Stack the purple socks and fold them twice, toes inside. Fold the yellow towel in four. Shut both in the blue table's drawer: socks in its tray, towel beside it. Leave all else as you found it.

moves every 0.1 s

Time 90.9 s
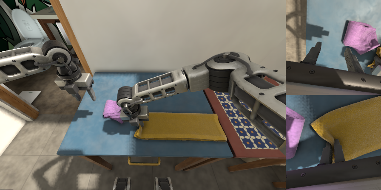C549 R502625307521598499598479495007e558543306 L442596325500600500600500498058e388537277 E500550

R515487499500500503500e520485503
R522473500500500505500e533478502
R528462499500500506500
R533459499500500508500
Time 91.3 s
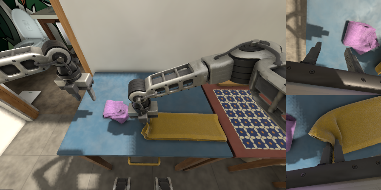C549 R511614306514599499599486495006e571535306 L442596325500600500600500498058e388537277 E500550

R535461499500500509500
R536463499500500510500
R535466499500500511500
R529473499500500509500
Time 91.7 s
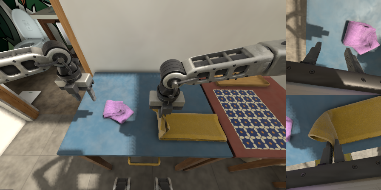C549 R527598306499600500600501495006e597527297 L442596325500600500600500498058e388537277 E500550

R520481499500500507500
R510491500
hold
hold
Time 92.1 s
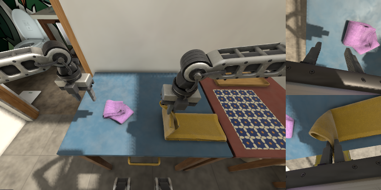C549 R532593305493600500600507495006e606525291 L442596325500600500600500498058e388537277 E500550

R500500500
hold
hold
hold
R510499500500500504500
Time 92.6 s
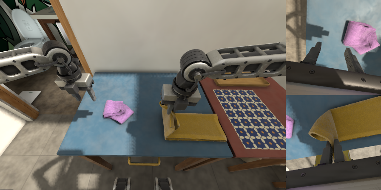C549 R532593305493600500600507495006e605525291 L442596325500600500600500498058e388537277 E500550

R522497500500500507500
R537495500500500511500
R547495500501500515500
R551500499501500516500
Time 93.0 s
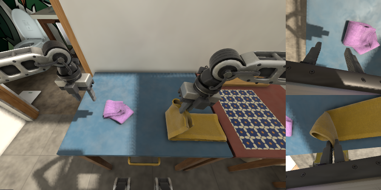C549 R547591305478598501597522495006e623527273 L442596325500600500600500498058e388537277 E500550

R550506499501500516500
R549514499500500515500
R547520500500500514500
R543524499501500513500
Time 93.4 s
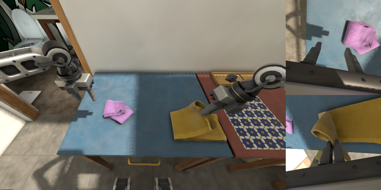C549 R568597305457590502590543495006e633530247 L442596325500600500600500498058e388537277 E500550

R538525499501500512500
R532524499501500510500
R527523500501499508500
R522524500500499507500
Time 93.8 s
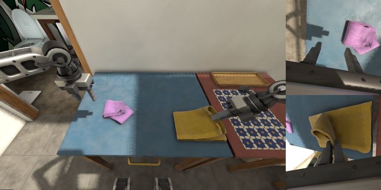C549 R581606304445583503583556495006e634531241 L442596325500600500600500498058e388537277 E500550

R519524500500500507500
R518523500501500507500
R517522499501500506500
R513518500500500504500
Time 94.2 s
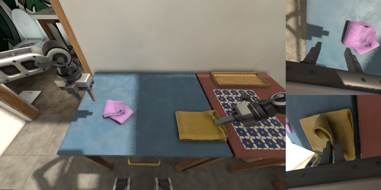C549 R590617304436576503576565496006e633534244 L442596325500600500600500498058e388537277 E500550

R510513500500500503505
R506506500
R503501499500499501509
R503498500
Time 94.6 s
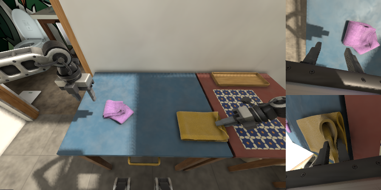C549 R593620304433574503574567496020e633535246 L442596325500600500600500498058e388537277 E500550

R505497500500500499511
R507492500500500496500
R509487499500499494507
R511479500500499490500
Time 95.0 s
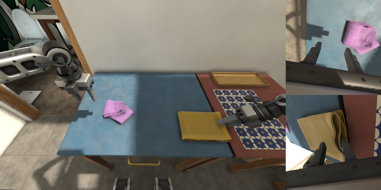C549 R596617304437577502577563497038e633534243 L442596325500600500600500498058e388537277 E500550

R513474500500499488500
R512477499500499489500
R508484499499499492500
R504492500
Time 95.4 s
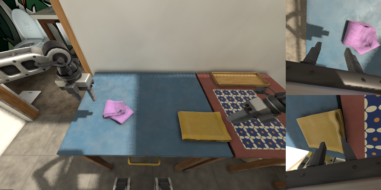C549 R601608304449586501586551498038e634531237 L442596325500600500600500498058e388537277 E500550

R501498500500499499503
hold
R500500500500500500500
hold
hold
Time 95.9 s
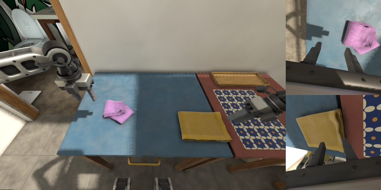C549 R601607304450587501587550498041e634530237 L442596325500600500600500498058e388537277 E500550

R489497506504496498500 L507506502500499498500
R477495512510491494500 L515514504500498496500
R465492519515485491500 L524524507500498493500
R456490524519482489500 L529530508500498491500
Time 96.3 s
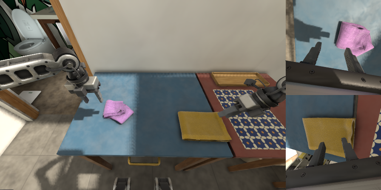C549 R590605310459591508590539520041e634531239 L450603327508600500600492500058e391540279 E500550

R451489527521480488500 L527531507500498492500
R451489526521480487500 L520529506501498494500
R451491525520480487500 L512526503501499496500
R451494523518479486500 L505525501
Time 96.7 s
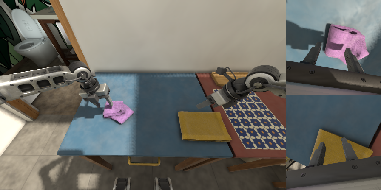C549 R569601321472593525583511554041e631533252 L457616329515599500599485502058e395547282 E500550

R450498521516479485500e481505549 L501524500
R449501520515479484500e474504554 L500522500
R448505518514478482500e467505556 L500517500
R448508516513478481500 L500512500500500500493
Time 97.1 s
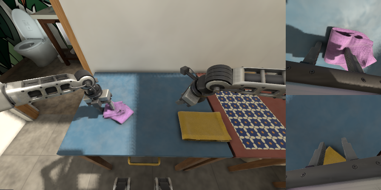C549 R546602329485591538560478577041e621535275 L458624329516599500599484502058e397551282 E500550

R447510515512479480500 L501507501500499498500
R447511514512479480500 L502504500500499496482
R446511514511478480500 L503503500500500493500
R448510513511479481500e438503534 L505504499500500492490
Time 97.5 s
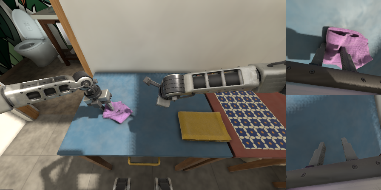C549 R523607336498586550522451584041e597539296 L459624329524597501597476502028e396552281 E500550

R457508511509483485500 L507504499500500492490
R469506508506487489500 L506503499500500493490
R484503504503493494500 L508503499500500495490
L507503499499500497490
